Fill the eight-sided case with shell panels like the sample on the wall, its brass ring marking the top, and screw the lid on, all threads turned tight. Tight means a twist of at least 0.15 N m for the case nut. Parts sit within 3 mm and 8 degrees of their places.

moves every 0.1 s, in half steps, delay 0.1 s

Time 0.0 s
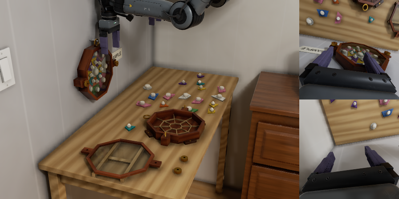C524 R506603724500600500465500406094e580560675 L460607611500600500465500406094e534559559

hold
B498503502
B491509506
B482518512
B474527518
B467534523
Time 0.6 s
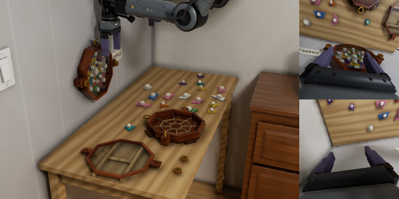C524 R506603715500600500468500405094e581560670 L463607600500600500468500405094e537558552

B462540527
B458543529
B457544530
B457543530
B459541528
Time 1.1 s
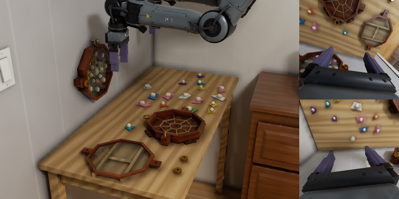C524 R507603675500600500478500402094e585560639 L476607556500600500478500402094e554559518

B464537525
B470531521
B477523516
B486515510
B494506505
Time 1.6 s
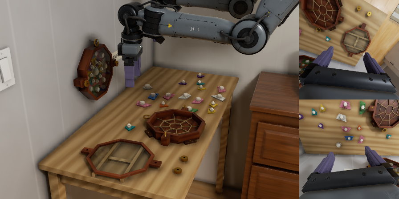C524 R510603644500600500486500401094e592560614 L490608523500600500486500401094e572559490

hold
hold
hold
hold
hold
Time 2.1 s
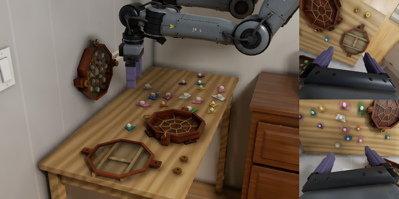C524 R510603643500600500487500401094e593560612 L490607522500600500487500401094e573559488

hold
R500502500 L500502500
R500510500e500510500 L500510500e500510500
R500524500e500524500 L500524500e500526500
R500536500e500536500 L500536500e500538500
R500544500e501542498 L500544500e500542500
R500554500e501542496 L500552500e500542500
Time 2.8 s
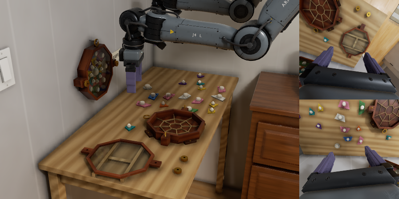C524 R510610643500600500487500401094e593567611 L490614522500600500487500401094e574566488

R500550500e501540498 L502550501e502540501
R500540500e500540500 L500542500e500540500
R500536500e500540500 L498538499e500540500
R500536500e501540503 L500536500e500540500
R500540500e500540500 L502540501e500540500
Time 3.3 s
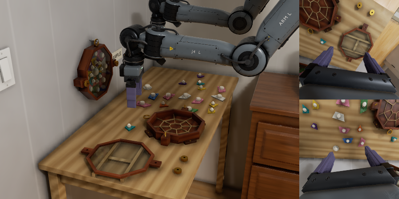C524 R510621643500600500487500401094e593576611 L490626522500600500487500401094e574575488

R500538500e500540500 L500538500e500540500
R500540500e500540500 L500538500e500540500
R500542500e500540500 L500540500e500540500
R500538500e500540500 L500540500e500540500
R500538500e500540500 L500540500e500540500
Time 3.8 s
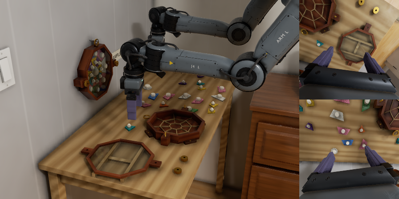C524 R510633643500600500487500401094e593587611 L490637522500600500487500401094e574586488

R500538500e500540500 L500538500e500540500
R500532500e501540503 L500530500e500540500
R500518500e500530504 L500518500e500532500
R500506500
hold
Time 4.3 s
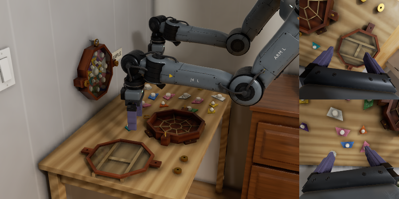C524 R510641643500600500487500401094e593598612 L490646522500600500487500401094e574597488

hold
hold
hold
R497512503500502500460
R494524504500504500460
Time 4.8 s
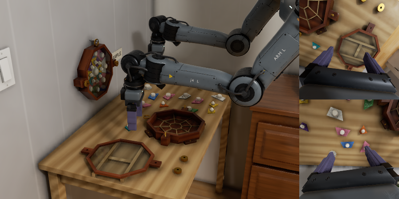C524 R510641643500600500487500401094e593598611 L490645522500600500487500401094e574597488

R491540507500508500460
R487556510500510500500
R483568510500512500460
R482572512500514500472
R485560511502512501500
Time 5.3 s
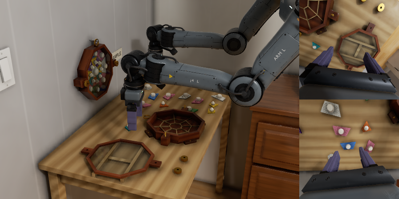C524 R507654645501600500479500402054e588596609 L490646522500600500487500401094e574597488

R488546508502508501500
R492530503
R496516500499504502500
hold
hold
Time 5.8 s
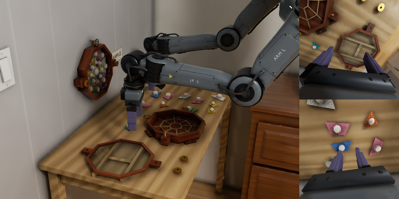C524 R504666647500600500471500404040e583593608 L490646522500600500487500401094e574597488

R499500502
hold
R501500503
R505500509
R510500519502498501500
R517500533
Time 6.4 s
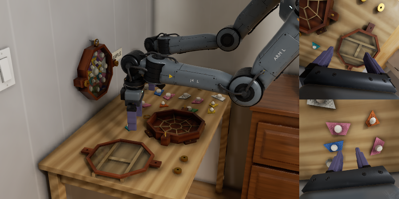C524 R505666649500600500471500404040e583593609 L490646522500600500487500401094e574597488

R524500544
R525500544
R520500536
R513500522
R506500511
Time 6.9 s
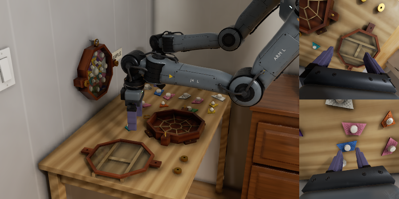C524 R511666659500600500472500404040e586594613 L490646522500600500487500401094e574597488

R502500505
hold
R500500500
hold
R500504500
R500522500
R501538498
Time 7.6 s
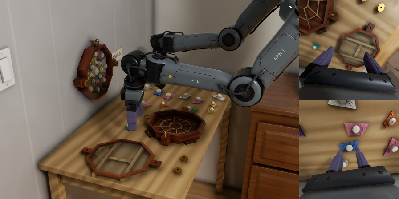C524 R511667660500600500472500404040e586593613 L490646522500600500487500401094e574597488

R503540499501502498500
R503536499500502500460
R500520500
R500506500500500500500
hold
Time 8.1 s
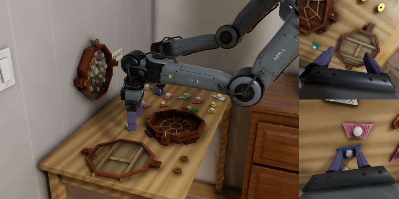C524 R512675660500600500471500404040e584592614 L490646522500600500487500401094e574597488

hold
hold
R500496500
R499478502
R498458499500498500500
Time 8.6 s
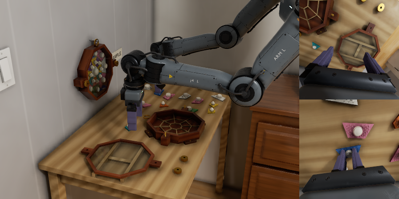C524 R512675660500600500471500404021e584592614 L490646522500600500487500401094e574597488

R499448487500488500500
R500448472498472499500
R500454451498450499500
R499464431500430500500
R500482414501412498500
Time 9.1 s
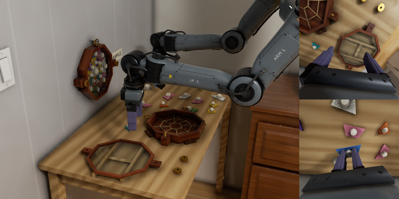C524 R511661654500600500493500400021e590596611 L490646522500600500487500401094e574597488

R498496402499400497500
R497502398498396499500
R497502398498394499500
R499502400498396499500
R499500400498396499500
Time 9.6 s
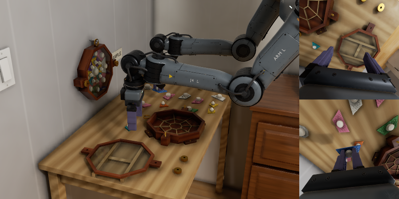C524 R511659627500600501577500436021e598602603 L490646522500600500487500401094e574597488

R497500400498396499500
R497502398498396499500
R499500400498396499500
R499500400498398499500
R497502404498402499500
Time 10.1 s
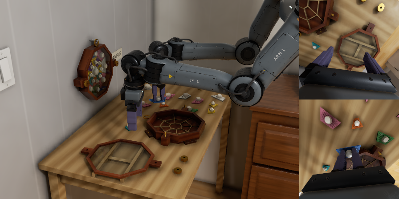C524 R511659599501600501594499533021e599602595 L490646522500600500487500401094e574597488

R498508413498408499500e490496481
R498516430497426501500e491496490
R500522446499444502500
R498524467500464500500
R500526483498482499500
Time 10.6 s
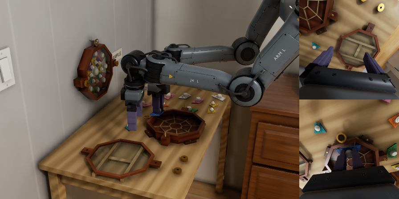C524 R510663577500600501543500590021e595601592 L490646522500600500487500401094e574597488

R500516494498492499500
R501506498500498500500
hold
hold
R496512505500500500500
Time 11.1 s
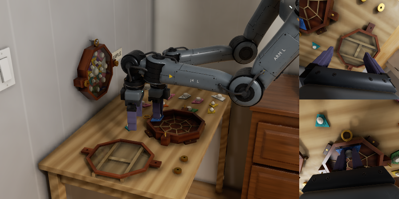C524 R510666575500600500535500594021e594600593 L490646522500600500487500401094e574597488

R493524508
R493524506
R497520503
R499516502499498502500
R500512500
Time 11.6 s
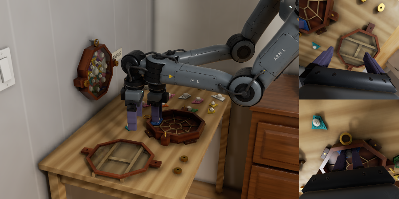C524 R509671576501600500535500594021e591599596 L490646522500600500487500401094e574597488

R500508500
hold
hold
R500500500500500500510
R500500500500500500509
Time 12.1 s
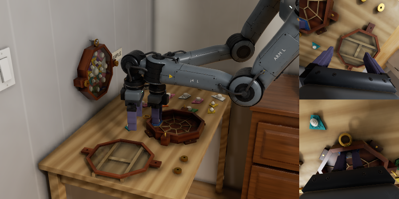C524 R509673576500600500534500594021e591599597 L490646522500600500487500401094e574597488

hold
hold
R500496500
R500476500
R500456500500502500510
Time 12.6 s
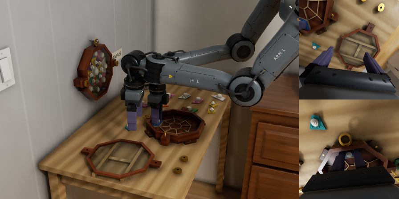C524 R509671576500600500534500594030e592599596 L490646522500600500487500401094e574597488

R502452507500512500500
R503456519501526498500
R508470535501546498500
R510482551500566500500
R513494565500584500500
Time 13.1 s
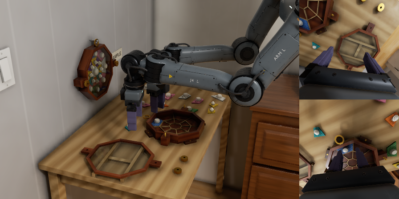C524 R510661582500600500559500581040e595601592 L490646522500600500487500401094e574597488

R514498572501596498500
R515500575501598498500
R515500577502598501500
R515502577502598501500
R514500574502598501500
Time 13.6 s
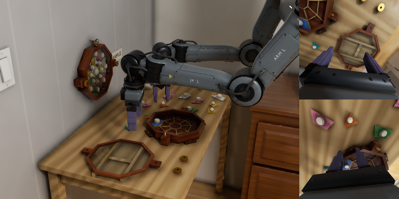C524 R514661602500600500600500501040e603604595 L490646522500600500487500401094e574597488

R515500575500600500500
R515500575500600500500
R515500575501598498500
R514500574501598498500
R513500576503598499500
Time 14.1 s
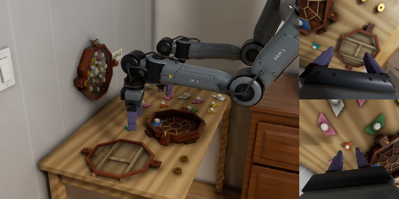C524 R519661626500600499549499413040e605605600 L490646522500600500487500401094e574597488

R515500575502598501500
R515504571502594501500
R513510565500586500500
R509512553500570500500
R508514540501552498500
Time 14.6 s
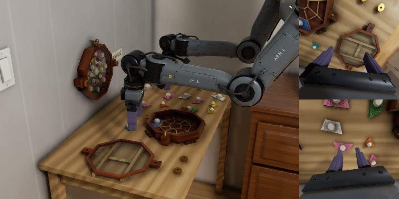C524 R522662643500600499472499404040e604604604 L490646522500600500487500401094e574597488

R505516526501534498500
R503516514502518501500
R502510505
R502504501500502500500
hold
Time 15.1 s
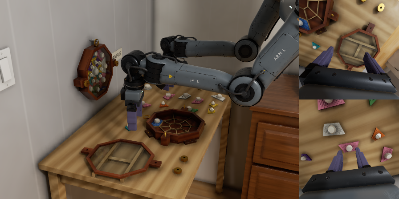C524 R523666648500600500451500413040e601603605 L490646522500600500487500401094e574597488

hold
hold
R498520499500498500500
R498540499e485496490
R501542498500498500500e483496489
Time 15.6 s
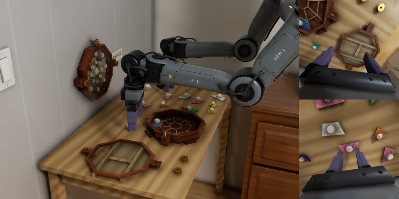C524 R523669648500600500451500413040e601602605 L490646522500600500487500401094e574597488

R501534498500498500460
R500520500
hold
hold
hold
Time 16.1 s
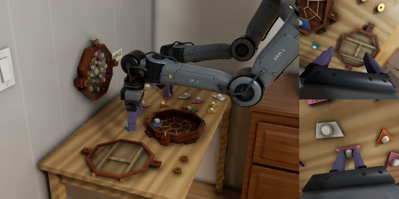C524 R523675648500600500452500412022e598602603 L490646522500600500487500401094e574597488

hold
R500498500
R500480500
R501458498500498500500
R499446491500488500500
R499446480500476500500
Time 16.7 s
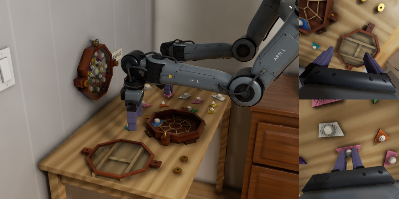C524 R523669647500600500453500412021e601603605 L490646522500600500487500401094e574597488

R498454461500454500500
R497466443500434500500
R496482428498418499500
R496494419498406499500
R495500416500402500500
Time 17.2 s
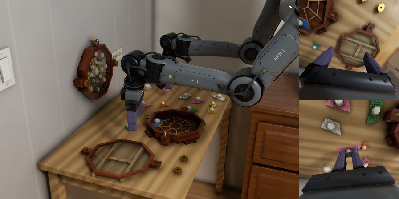C524 R523659635500600500502500400021e606605603 L490646522500600500487500401094e574597488

R496502417500402500500
R495500416498402499500
R495500416498402499500
R495500416500402500500
R496500417500404500500
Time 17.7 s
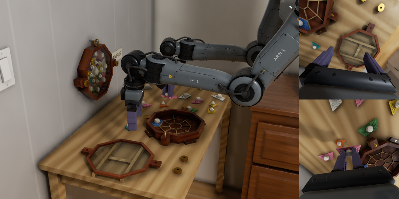C524 R521659611500600500583500445021e610606596 L490646522500600500487500401094e574597488

R495502421498408499500
R495508427498414499500
R496516440497430501500
R499522454497446501500
R498524471500466500500
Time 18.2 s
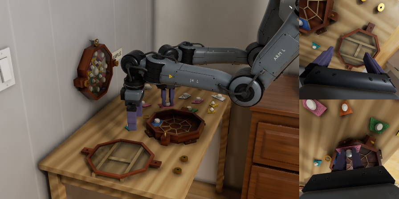C524 R520661591500600500597500526021e609606592 L490646522500600500487500401094e574597488

R499526487500482500500
R500516496
hold
R501500498500500500500
R500500500
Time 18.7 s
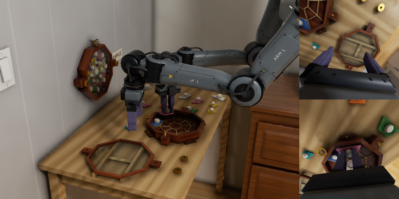C524 R520666586500600500591500542021e608606593 L490646522500600500487500401094e574597488

R499502502
R499514504500498500500
R498524506
R498524506500498500500
R499520504
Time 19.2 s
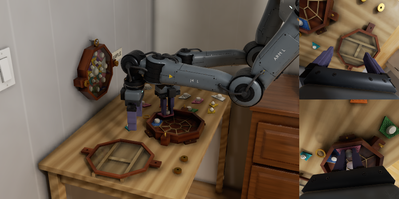C524 R520669587500600500590500543021e608606594 L490646522500600500487500401094e574597488

R499516502
R500514500
R500508500
hold
hold
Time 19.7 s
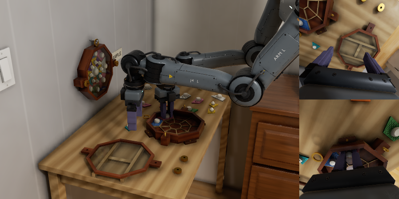C524 R520673587500600500590500544021e607605595 L490646522500600500487500401094e574597488

R500502500500500500510
R500502500500500500509
hold
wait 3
R500486500
R500464500
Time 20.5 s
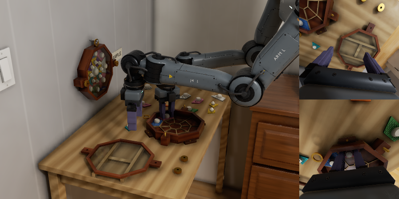C524 R520673587500600500590500544030e607605596 L490646522500600500487500401094e574597488

R496452505500504500510
R487454516500514500500
R473464535501528498500
R460476553501542498500
R446486571500556500500
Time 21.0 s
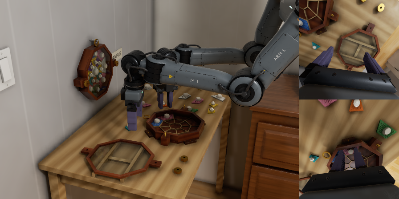C524 R517662591500600500594500533030e605605593 L490646522500600500487500401094e574597488

R436494584500568500500
R434502590502572501500
R437506589502568501500
R446510576502560501500
R457514558502548501500
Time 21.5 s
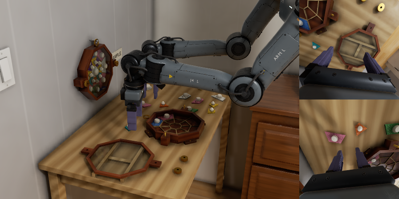C524 R500661614501600500596499472040e588597601 L490646522500600500487500401094e574597488

R469516539500532500500
R482516525500518500500
R493514512501510503500
R499508504
hold
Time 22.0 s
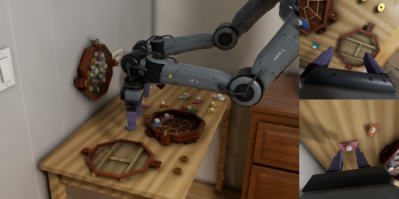C524 R492665624500600500584500446040e578590606 L490645522500600500487500401094e574597488

hold
hold
hold
R501520498
R500540500
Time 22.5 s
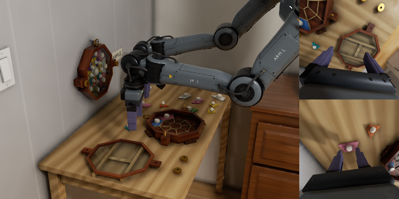C524 R492666624500600500584500446040e579590606 L490646522500600500487500401094e574597488

R500544500
R500534500500500500460
R500518500
R500506500
hold
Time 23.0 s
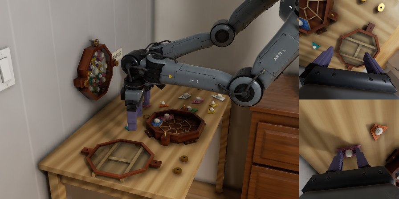C524 R492675624500600500584500446039e575587607 L490646522500600500487500401094e574597488

hold
hold
R500496500
R500480500
R501460498
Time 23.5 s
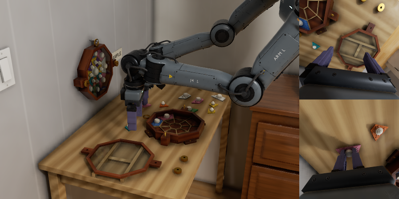C524 R492675624500600500584500446021e575587607 L490646522500600500487500401094e574597488

R510448491500502500500
R523446479500506500500
R543454463501512498500
R559464450501518498500
R573482436498522499500
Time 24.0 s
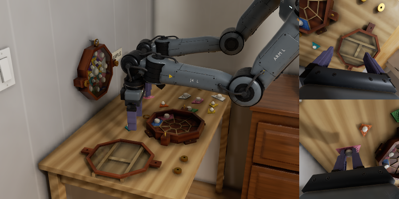C524 R497662619500600500581501442021e586596603 L490646522500600500487500401094e574597488

R583496427498526499500
R587502423501526498500
R587502423501526498500
R586502424498526499500
R586502424498526499500e580514499
